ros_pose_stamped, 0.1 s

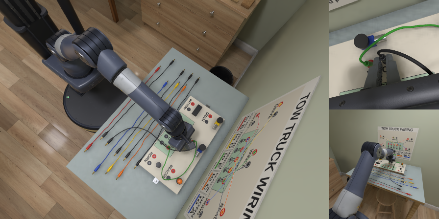R 789 -16 66, 56 1 -83, 1 -100 -1, 10. Base. Camera 708 -175 831, -13 29 -95, 80 59 7
pose: {position: {x: 0.7892, y: -0.0160, z: 0.0662}, orientation: {x: -0.957, y: -0.002, z: -0.291, w: 0.004}}
gripper: {position: 0.0103}
base: {forward: 0.0000, left: 0.0000, turn_left: 0.000}

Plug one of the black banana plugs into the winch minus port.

pose: {position: {x: 0.7894, y: -0.0164, z: 0.0632}, orientation: {x: -0.957, y: -0.002, z: -0.291, w: 0.004}}
gripper: {position: 0.0003}
base: {forward: 0.0000, left: -0.0001, turn_left: 0.000}
